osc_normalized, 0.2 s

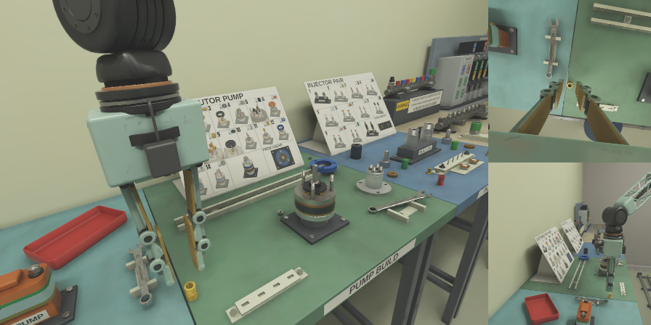R 859 -210 74, 0 0 -100, -78 -63 0, 35. Base. Camera 695 54 344, 17 -91 -37, -99 -15 -9

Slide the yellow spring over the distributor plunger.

[-0.001, -0.011, -0.112, 0.000, 0.000, 0.000, 0.60, 0.000, 0.000, 0.000]
